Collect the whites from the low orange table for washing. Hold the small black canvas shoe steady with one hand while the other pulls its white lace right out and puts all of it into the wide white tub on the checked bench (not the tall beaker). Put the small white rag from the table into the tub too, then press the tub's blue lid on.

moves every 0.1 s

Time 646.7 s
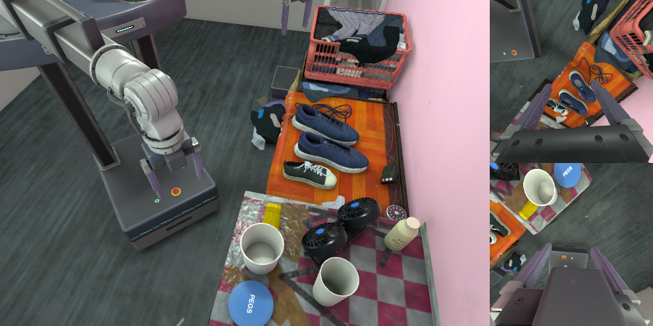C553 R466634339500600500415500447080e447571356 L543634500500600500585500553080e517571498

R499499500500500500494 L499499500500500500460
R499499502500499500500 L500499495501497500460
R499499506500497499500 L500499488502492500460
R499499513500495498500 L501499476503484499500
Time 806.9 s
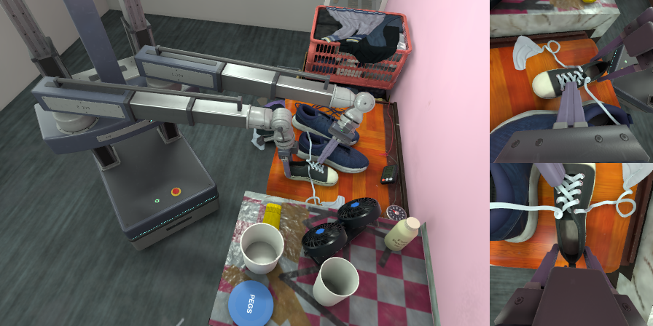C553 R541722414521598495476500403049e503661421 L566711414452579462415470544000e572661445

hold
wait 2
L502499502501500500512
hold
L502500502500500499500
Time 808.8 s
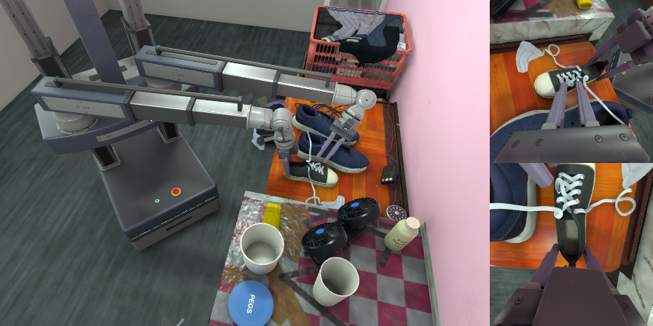C553 R541722414520598495475500403049e503661421 L567708415450575457417472548021e574661449

L496492496491504498500
L493494495492504496500
L493495494492504496500
L494496495494504497500
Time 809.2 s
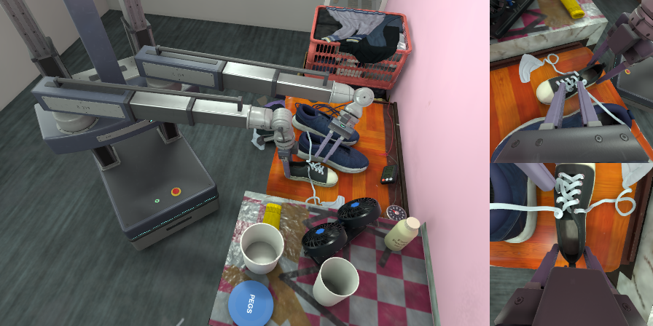C553 R541722414520598495475500403049e503661421 L565706413450572451419481556022e572661450

L496496496496503498500
hold
L499498499499500499500
hold
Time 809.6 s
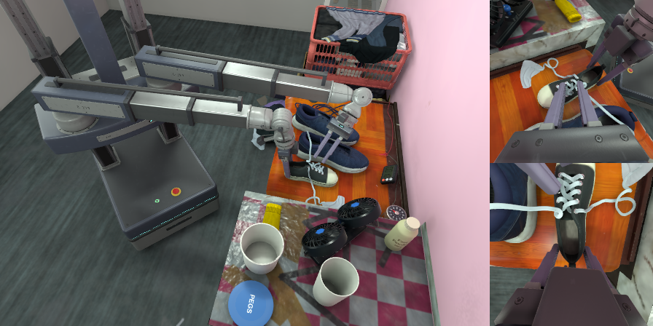C553 R541722414520598495475500403049e503661421 L564706412450571450420485558022e571661450

hold
hold
L498501499502500500490
L497503498504499500500
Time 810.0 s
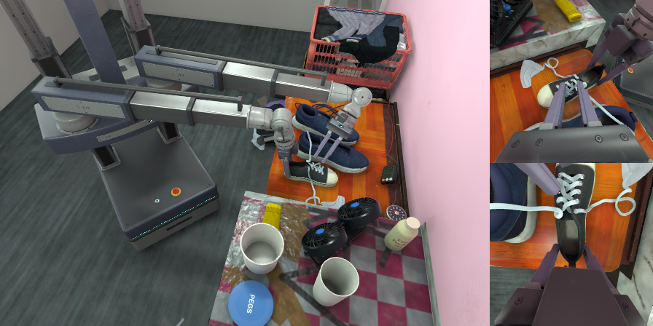C553 R541722414520598495475500403049e503661421 L564706412451572451420485558021e571661450

L495506496507498500500
L494508496509497500500
L494509495510497499500
L494509496509497498500
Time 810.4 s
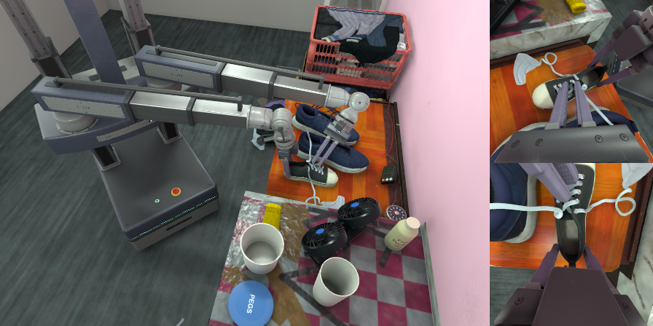C553 R541722414520598495475500403049e503661421 L562710411453577458418479553012e568661445

L496508497507498497500
L497506498505499497500
L498504498504499497500
L498503499
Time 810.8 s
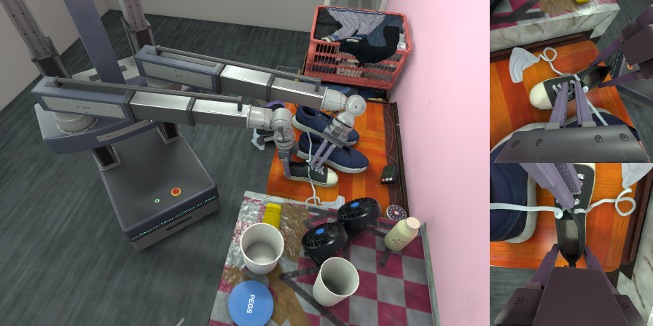C553 R541722414520598495475500403049e503661421 L561712410457582462416478550012e565661442

L499501500501500498500
hold
hold
L500499500501500500494
L500499500501500500494
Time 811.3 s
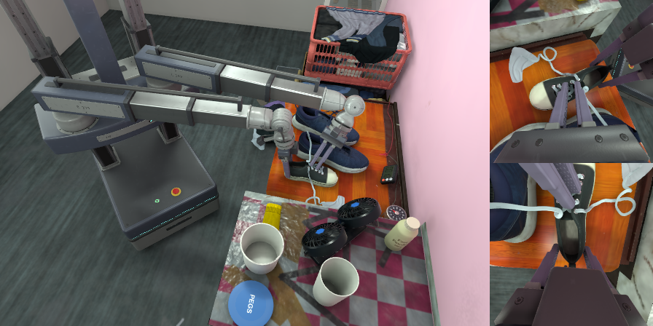C553 R541722414520598495475500403049e503661421 L561713410457582462416479550012e564661442

L500499500500500500494
L500499500500500499500
hold
L499499499500500500495
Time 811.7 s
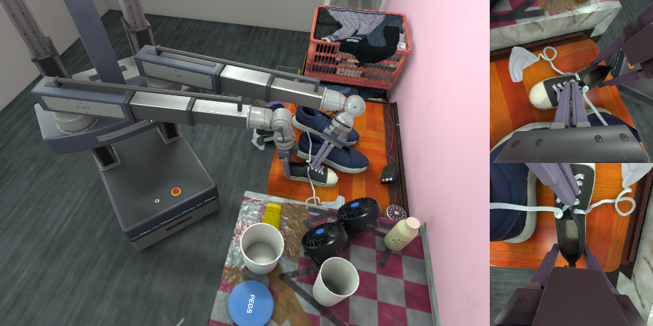C553 R541722414520598495475500403049e503661421 L561713410457582462416479550002e564661442

hold
hold
hold
hold
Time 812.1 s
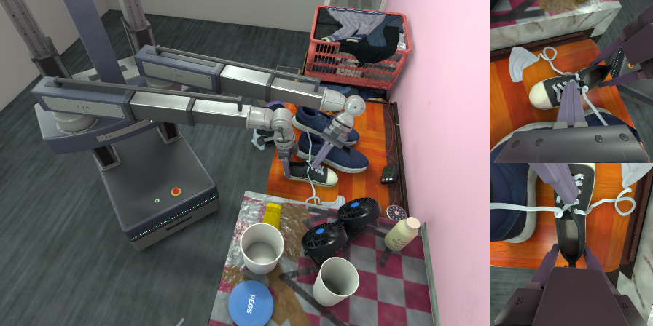C553 R541722414520598495475500403049e503661421 L561713410457582462416479550000e564661442

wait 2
L501497501499500500500
L502496503497499500500
L505494506495499501500
L507493509495499501500
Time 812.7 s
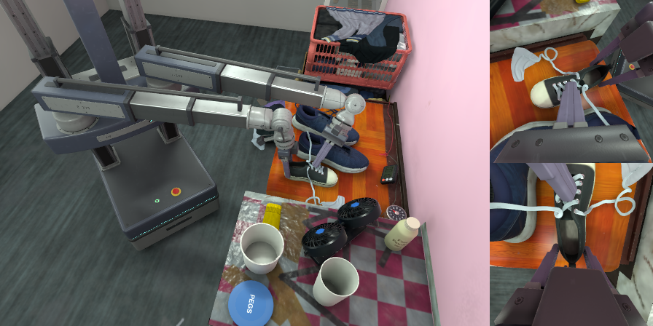C553 R541722414520598495475500403049e503661421 L562712411457581459416480550000e565661444

L512494512496499501500
L514496514498500501500
L513497514
L510497511
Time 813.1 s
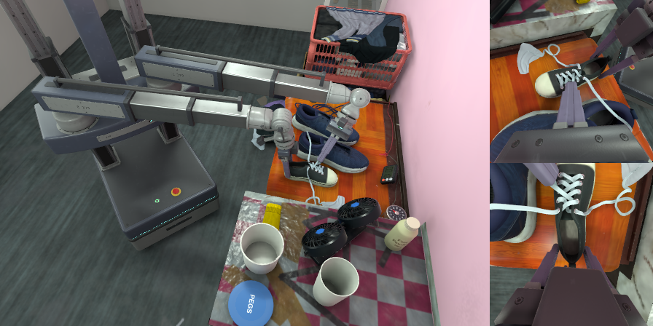C553 R541722414520598495475500403049e503661421 L567710416456578456416481550000e570661450

L505498506
L502498502500500500500
hold
hold
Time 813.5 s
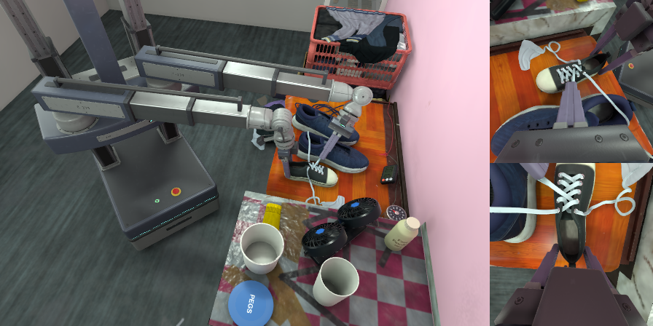C553 R541722414520598495475500403049e503661421 L569710418456578456416481550000e572661452

hold
hold
hold
hold
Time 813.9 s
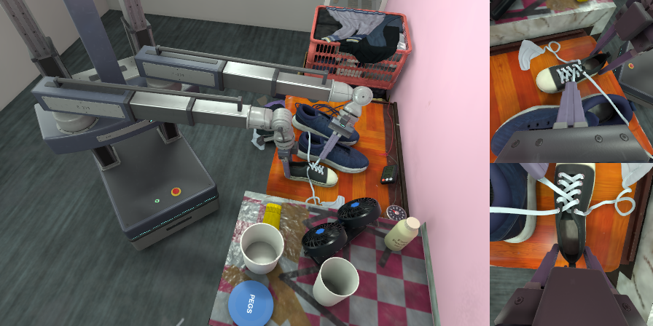C553 R541722414520598495475500403049e503661421 L569710418456578456416481550000e572661452

hold
hold
hold
hold
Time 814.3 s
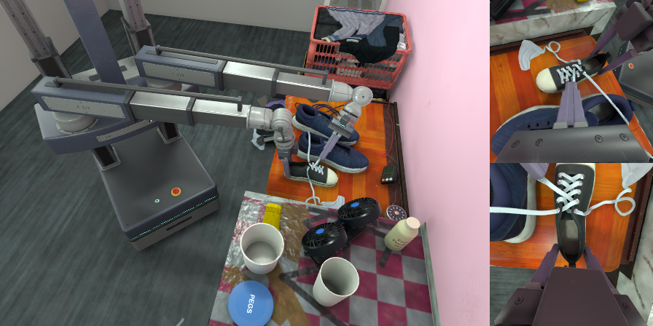C553 R541722414520598495475500403049e503661421 L569710418456578456416481550000e572661452

hold
hold
L499499499500500500512
hold
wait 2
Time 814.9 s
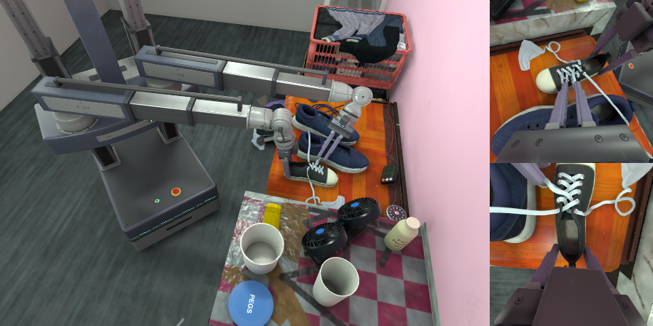C553 R541722414520598495475500403049e503661421 L568710418456578456416481550012e572661452

hold
hold
hold
hold
L500496500499500501500
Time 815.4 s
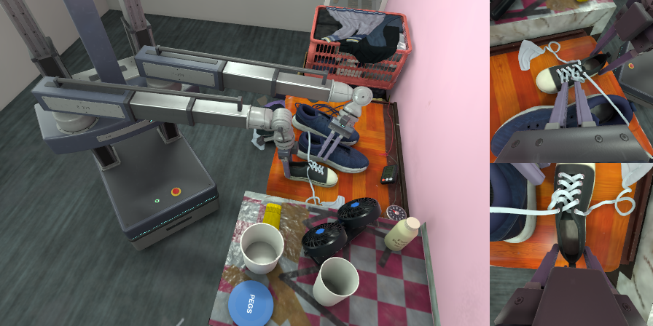C553 R541722414520598495475500403049e503661421 L568710418456578456416481550012e572661452

L500494501497501502510
L500491501495502502500
L498489499494503502500
L494490492494503502500
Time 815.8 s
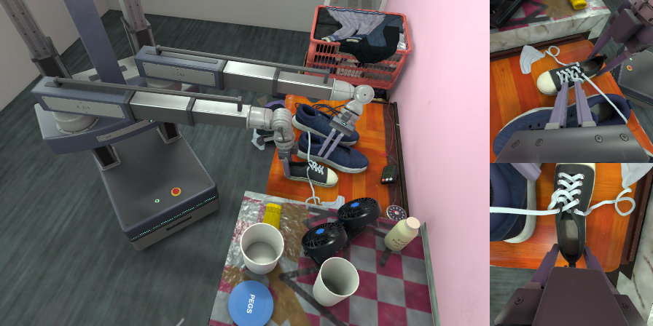C553 R541722414520598495475500403049e503661421 L568708418452574452418481553015e574661454

L491492487495504500500
L489495486496504499500
L491496489497503499500
L495498494
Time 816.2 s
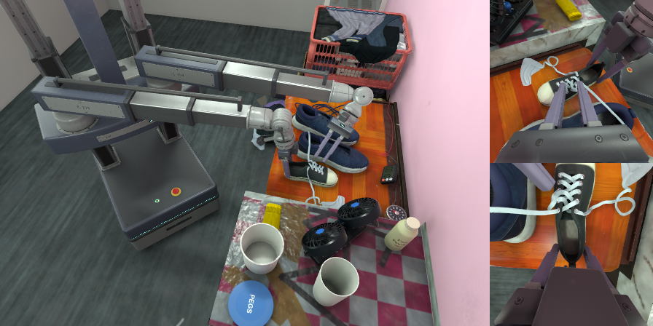C553 R541722414520598495475500403049e503661421 L565706413450571450420485558022e572661451

hold
hold
L499500499502499500490
L498502498504498500500
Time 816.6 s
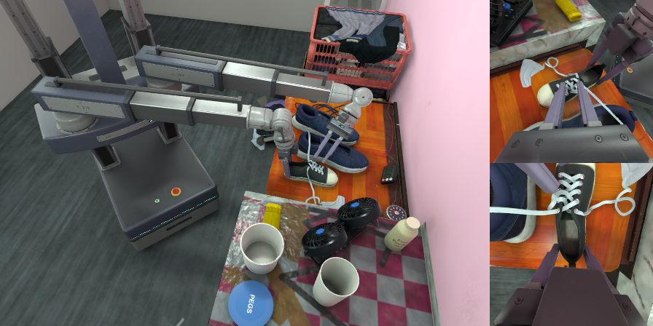C553 R541722414520598495475500403049e503661421 L565706413450572451420484558022e571661450

L496505496508497501500
L495508495510496501500
L495509494512496501500
L495509495511496500500
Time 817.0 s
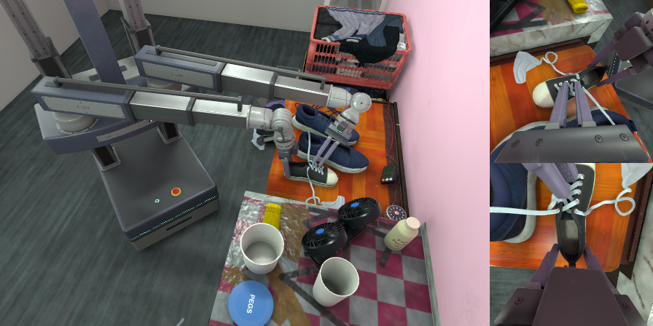C553 R541722414520598495475500403049e503661421 L563710411452577459418475551012e569661445

L496508496509497498500
L497507497506498496500
L498506498504500496500
L499503499503500497500
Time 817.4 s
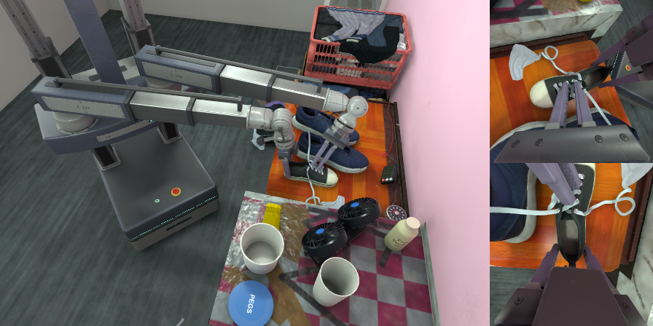C553 R541722414520598495475500403049e503661421 L562713410456582464415475547012e566661441

L499501500
hold
hold
hold
L500499500500500500494
